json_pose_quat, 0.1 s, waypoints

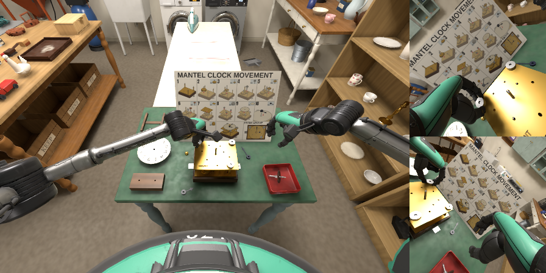R 428 -240 1035, 1 1 -100, 94 34 1, 34, tips 15 22 124, 24 71 126, 6 72 125, -10 40 66, -22 39 59. L 464 24 969, 0 0 -100, -95 31 0, 17, tips 15 -30 124, 24 -61 126, 7 -62 125, -10 -40 62, -21 -40 56. Base. Head 0 52. Camera 77 0 1489, 62 0 -78, 0 -100 0
{"right": {"position": [0.428, -0.240, 1.035], "rotation": [0.001, 0.573, 0.819, 0.006], "gripper": 0.034, "thumb": [0.015, 0.022, 0.124], "index": [0.024, 0.071, 0.126], "middle": [0.006, 0.072, 0.125], "ring": [-0.010, 0.040, 0.066], "little": [-0.022, 0.039, 0.059]}, "left": {"position": [0.464, 0.024, 0.969], "rotation": [0.002, -0.588, 0.809, -0.001], "gripper": 0.017, "thumb": [0.015, -0.030, 0.124], "index": [0.024, -0.061, 0.126], "middle": [0.007, -0.062, 0.125], "ring": [-0.010, -0.040, 0.062], "little": [-0.021, -0.040, 0.056]}, "base": [0.000, 0.000, 0.000], "head": [0.002, 0.899]}

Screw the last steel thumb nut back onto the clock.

{"right": {"position": [0.428, -0.240, 1.034], "rotation": [0.001, 0.575, 0.818, 0.005], "gripper": 0.035, "index": [0.024, 0.070, 0.125], "little": [-0.021, 0.040, 0.058]}, "left": {"rotation": [0.002, -0.588, 0.809, 0.000], "gripper": 0.003, "thumb": [0.016, -0.042, 0.121], "index": [0.023, -0.053, 0.123], "middle": [0.006, -0.058, 0.123], "ring": [-0.010, -0.040, 0.059], "little": [-0.021, -0.040, 0.054]}, "head": [-0.011, 0.887]}
